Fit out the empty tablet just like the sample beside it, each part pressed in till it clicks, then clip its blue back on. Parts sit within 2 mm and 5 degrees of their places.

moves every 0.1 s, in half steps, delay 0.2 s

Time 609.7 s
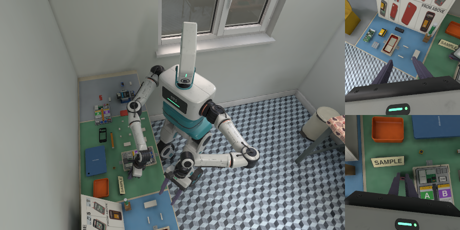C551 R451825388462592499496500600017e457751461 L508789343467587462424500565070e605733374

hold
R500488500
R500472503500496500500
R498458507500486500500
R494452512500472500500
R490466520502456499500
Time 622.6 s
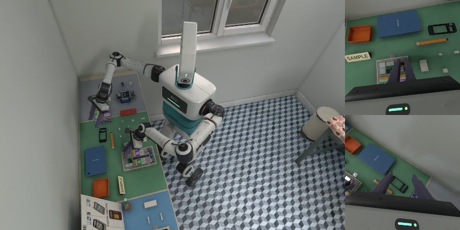C551 R388789461463587466434500575070e417735558 L439817424449585486474500596014e528742385

L497510500
L500506500500500500506
hold
L500502500
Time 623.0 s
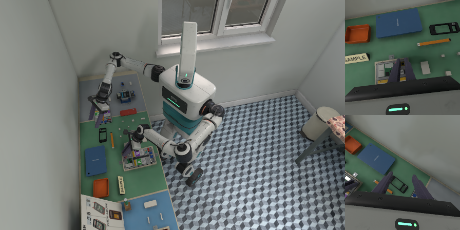C551 R388789461463587466434500575070e417735558 L438820424449585486474500596014e527744385

hold
hold
hold
hold
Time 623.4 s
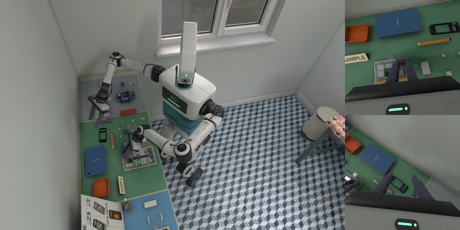C551 R388789461463587466434500575070e417735558 L438821424449585486474500596020e527745385

hold
L500490500
L500482500500500500480
hold
L500496500
hold
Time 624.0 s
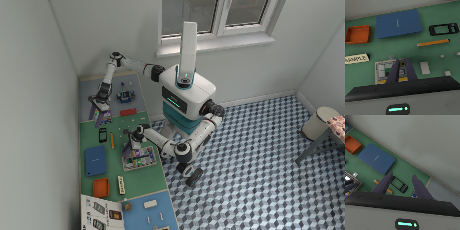C551 R388789461463587466434500575070e417735558 L438819424449585486474500596020e527744385

hold
hold
hold
L499508498
L499514498
